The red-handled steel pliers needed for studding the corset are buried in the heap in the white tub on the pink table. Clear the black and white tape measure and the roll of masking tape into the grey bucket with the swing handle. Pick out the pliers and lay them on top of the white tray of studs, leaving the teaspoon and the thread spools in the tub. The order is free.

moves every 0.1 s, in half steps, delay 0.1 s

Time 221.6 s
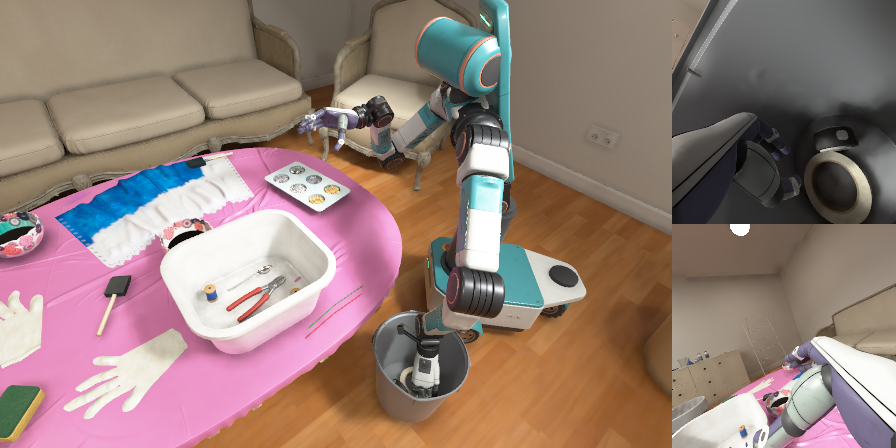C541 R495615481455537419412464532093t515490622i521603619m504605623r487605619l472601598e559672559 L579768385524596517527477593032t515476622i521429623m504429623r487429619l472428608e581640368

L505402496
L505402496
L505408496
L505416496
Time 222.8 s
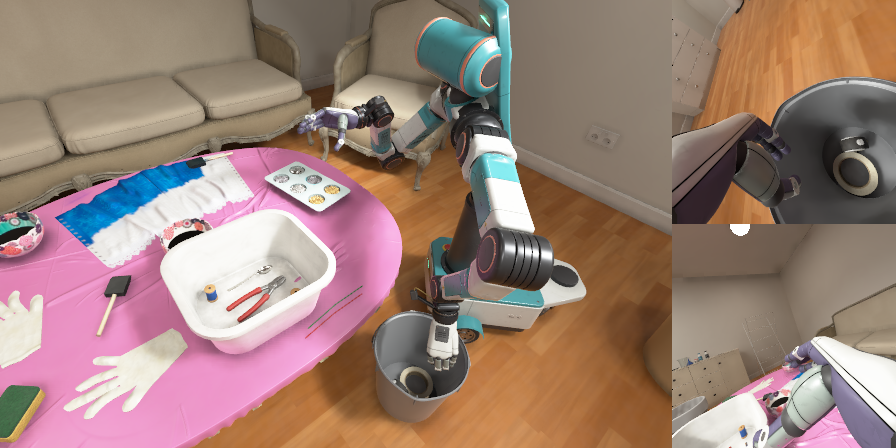C541 R495616481455537419412464532093t515490622i521603619m504605623r487605619l472601598e559672559 L581730384524595517527476593032t515476622i521429623m504429623r487429619l472428608e583607359

R496500519500504500500 L505480489496504502500t500501500i500499500m500499500r500498500l500499500
R489502539500510500500 L508460479490508503500t500504500i500496500m500496500r500495500l500495499
R485502555500514500500 L503452475484512506500t500508500i500492500m500492500r500492500l500492499
R479502566500516500500 L493454473478514506500t500510500i500490500m500490500r500490500l500492498
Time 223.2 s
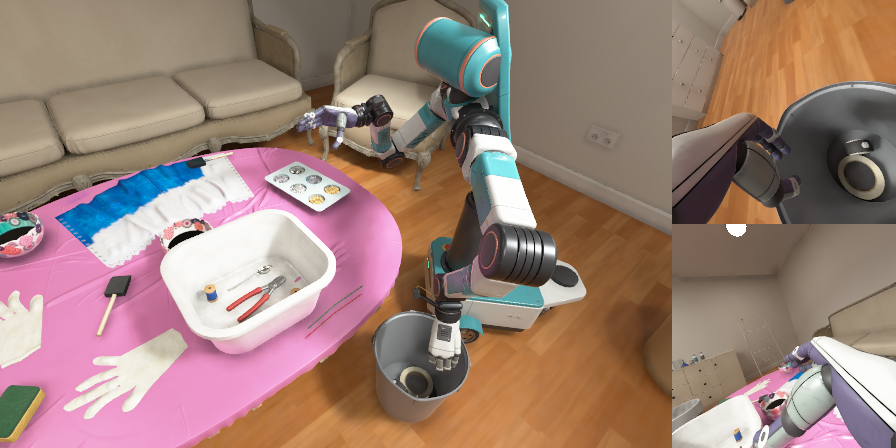C541 R493616485452537420414464535093t515490622i521603619m504605623r487605619l472601598e560672561 L581725381523596513530480593034t515477622i521428623m504428623r487427619l472426608e583603359

R475502578500518500500e518498543 L481454472471512509500t500511500i500489500m500489500r500489500l500491498
R474504587500522500500e522496548 L473454473469512512500t500512500i500489500m500489500r500489500l500492498
R475504593500524500500 L467454474466510513500t500512500i500489499m500489500r500489500l501492498
R479504594500524500500 L463454473466508513500i500492499r500492500l500492497
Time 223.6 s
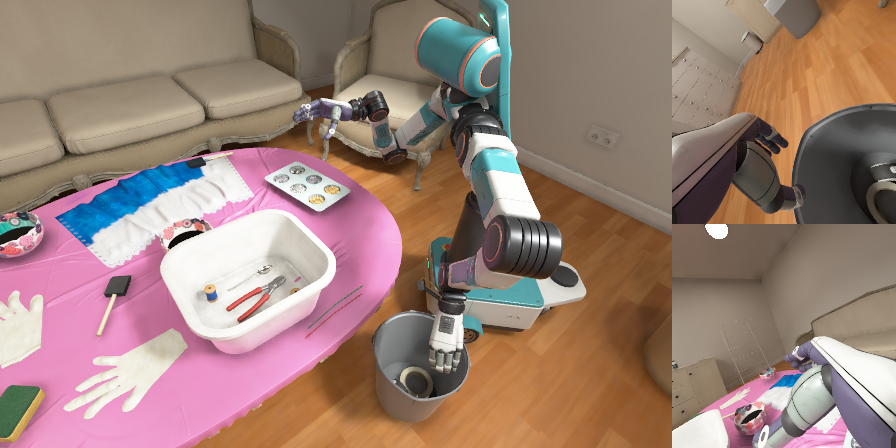C541 R488617503442537428419464547093t515490622i521603619m504605623r487605619l472601598e565672570 L577715374517598492540501591059t515489623i521415623m504415623r487415619l472415606e583600359

R484504594500524500500 L456456476466508513500t500505499
R489502598500524500500e533496543 L450454477465508514500
R494504597500524500500e536494546 L445448477465508511500
R497504596500524500500 L435444478465506507500
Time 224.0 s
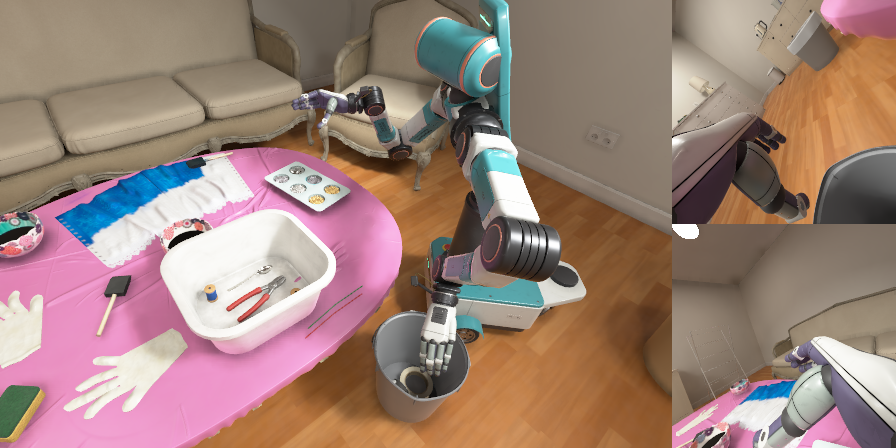C541 R483618527428537441430464562093t515490622i521603619m504605623r487605619l472602598e574671581 L566703367504593462545532584075t515498622i521408622m503408623r487407619l472407603e582602359

R501504597500524500500 L425440481467508501500
R506502598500524500500 L420436484472510495500
R510504596500524500500e544494532 L416436486477514488500
R514504594500524500500e545494533 L415436491482516484500
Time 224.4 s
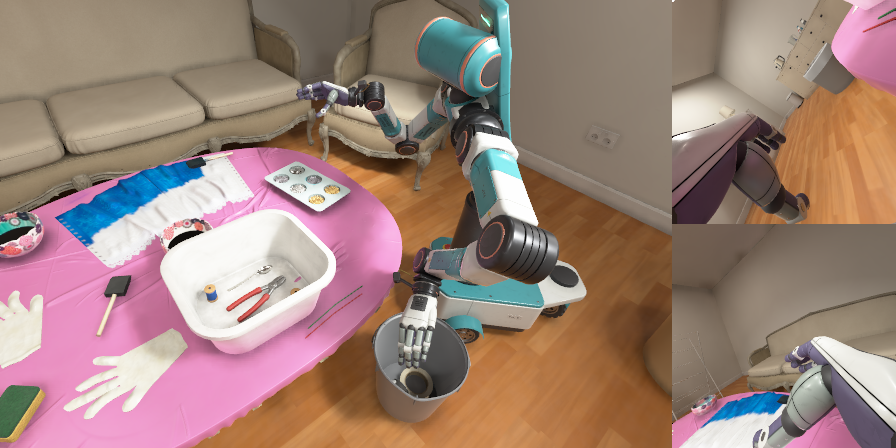C541 R484619547420537453441464572093t515490622i521603619m504605623r487605619l472602598e581671587 L551691363502583444549548572076t515498622i521407622m503408623r487407619l472407603e582601359

R517504589502522501500e544496524 L415434495487520483500
R519504583500522500500e543498519 L415434498491524481500
R521502577500520500500 L417434502494524481500e516466499
R520502568500518500500 L418432505496524482500
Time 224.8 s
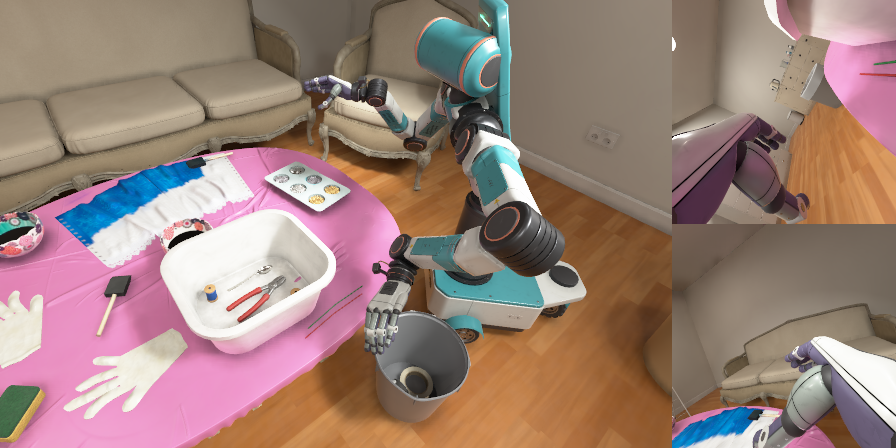C541 R488620569412537469456464582093t515490622i521603619m504605623r487605619l472602598e594669594 L529674361503575434568547557076t515498622i521407622m503408623r487407619l472407603e583593360

R518502557500516500500 L418432508497526483500
R517502552500514500500 L419430510501526486500
R514502542500512500500 L419428513501526488500
R509500531500508500500 L419428516503528490500
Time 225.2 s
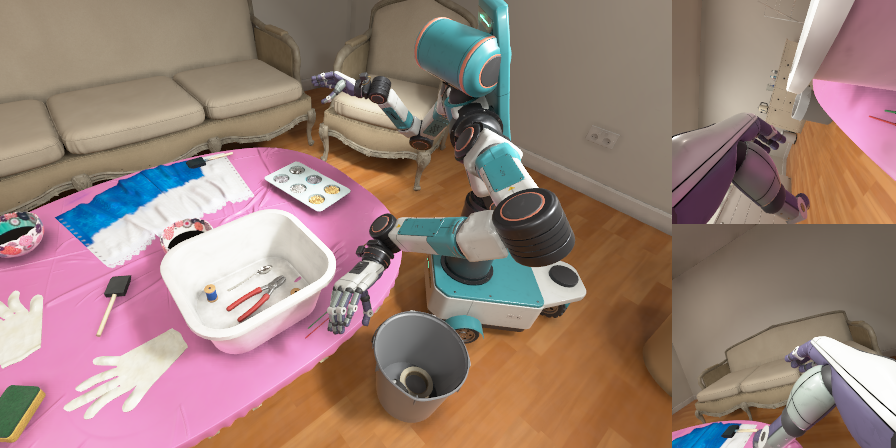C541 R492620583409537479465464586093t515490622i521603619m504605623r487605619l472602598e599669595 L511659363500574433582538542076t515498622i521407622m504408623r487407619l472407603e585588360

R504500515500504500500 L420432519506532492500
R501500506 L420436521506534495500
L425446522506534495500
L428454525507536493500
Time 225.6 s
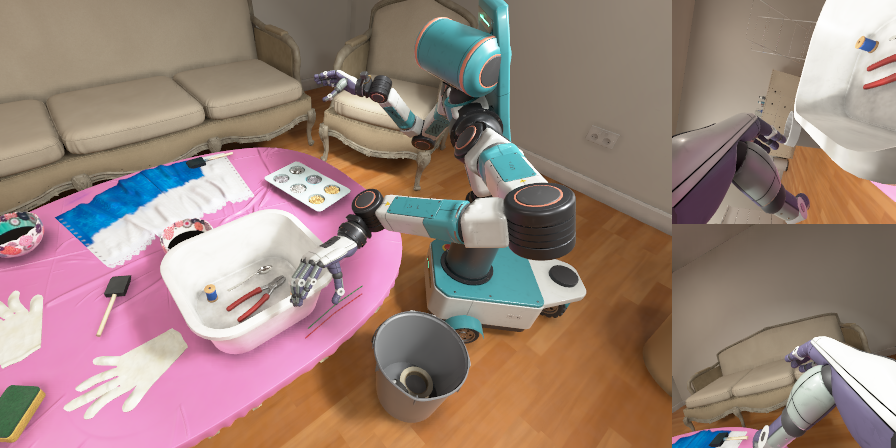C541 R492621586409537481468464587093t515490622i521603619m504605623r487605619l472602598e600669595 L495646367491577436591532525076t515498622i521407622m504408623r487407619l472407603e586586360

L431466527507538493500
L434476526507536493500
L438488524509536491500
L444496523511536491500
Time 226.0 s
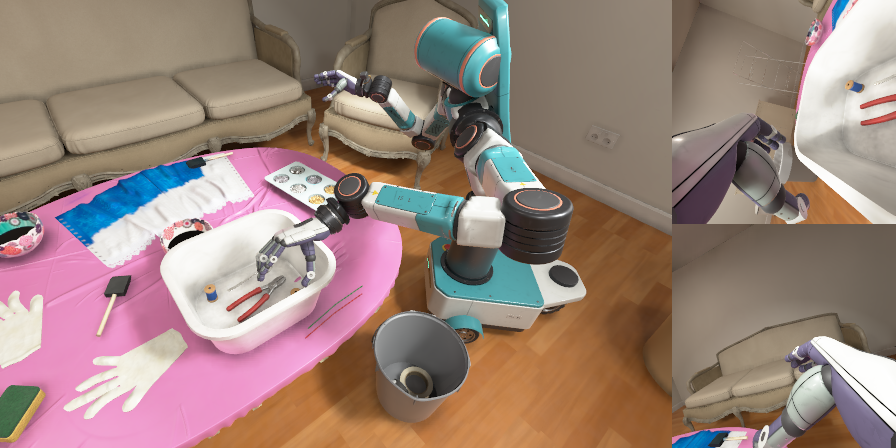C541 R492621586409537481468464587093t515490622i521603619m504605623r487605619l472602598e600670595 L477638374478581446597524498076t515498622i521407622m504408623r487407619l472407603e583591360

L449508523511534491500
R500498500 L452518522510534490500
R500498500 L454526523510536490500
R502498501 L456530523510536490500
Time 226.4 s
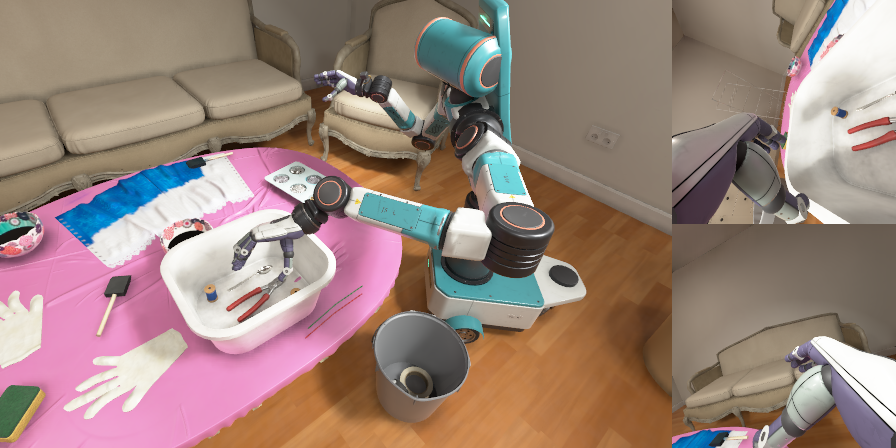C541 R492621585409537481468464587093t515490622i521603619m504605623r487605619l472602598e600670595 L467640379473587458596518477076t515498622i521407622m504408623r487407619l472407603e578598360

L460540521510534490500
L464546519510534490500
L469552519508534489500
L476556517508532489500
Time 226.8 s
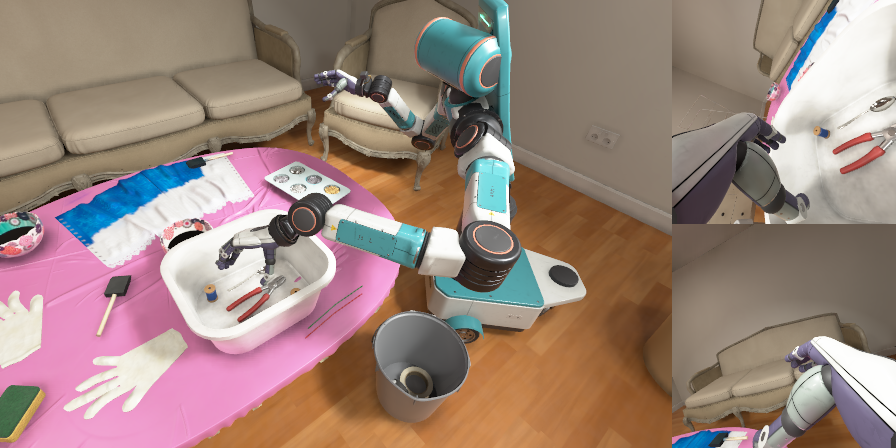C541 R492621586409537481468464587093t515490622i521603619m504605623r487605619l472602598e600669595 L458649384471592472587513453076t515498622i521407622m504408623r487407619l472407603e570610362

L480562518507528490500
L483564517506524492500
L489562519505518494500e474532518
L496554516504512495500
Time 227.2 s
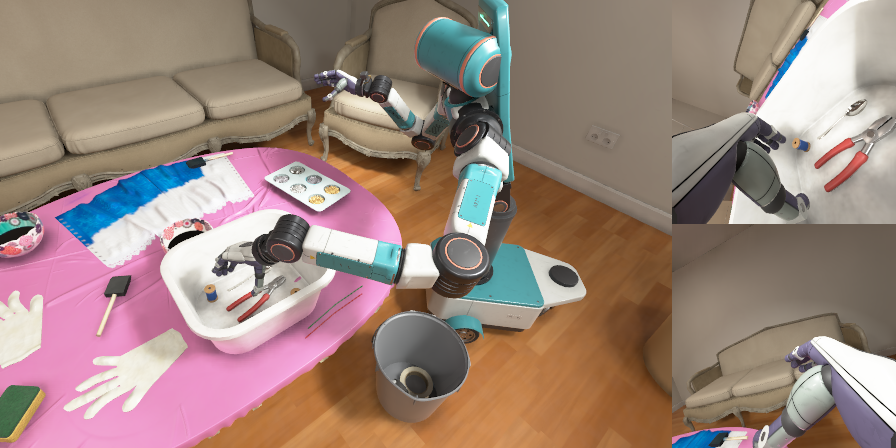C541 R492621586409537481468464587093t515490622i521603619m504605623r487605619l472602598e600669595 L453662389474595484576510436076t515498622i521407622m504408623r487407619l472407603e562621367

L502544511502506497500
L506536509
L505518506
L502504501498500499500
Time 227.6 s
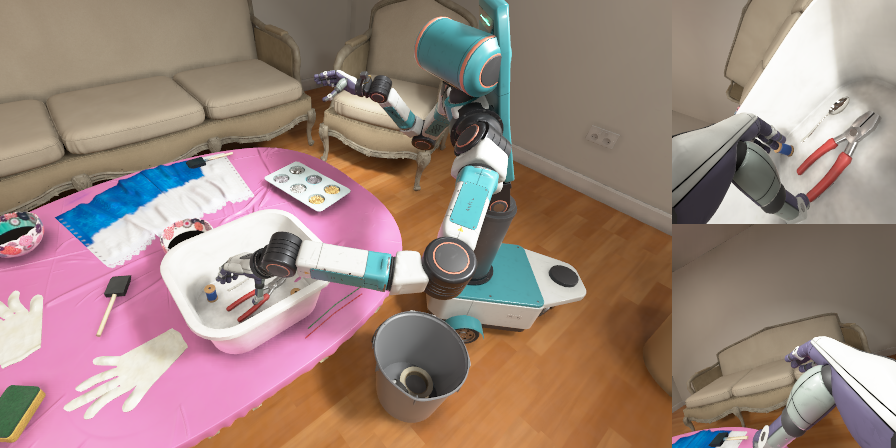C541 R492621586409537481468464587093t515490622i521603619m504605623r487605619l472602598e600669594 L453673392476596487573509432076t515498622i521407622m504408623r487407619l472407603e560626369

hold
hold
hold
R500500500 L500498500
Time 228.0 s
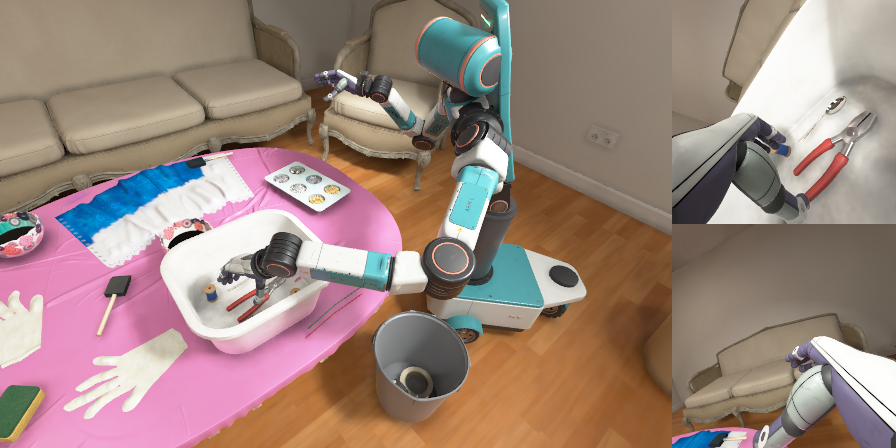C541 R493620586409537482468464587093t515490622i521603619m504605623r487605619l472602598e600669595 L453674393477596487573508432076t515498622i521407622m504408623r487407619l472407603e560626369

R498500499 L503500502501500498500
L509502511503500492500
L515506521505500486500
L517510527507500480500
